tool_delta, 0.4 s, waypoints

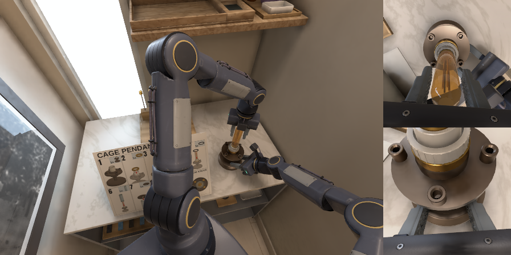R 219 774 436, -49 70 52, 73 0 68, 50. L 196 598 463, 0 100 0, 96 0 -29, 40. Base. Head 54 50. Camera 1542, 0 77 64, 100 0 0

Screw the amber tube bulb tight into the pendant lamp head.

R494499505500499500501 L500499500500500390500 B500500500 E499500
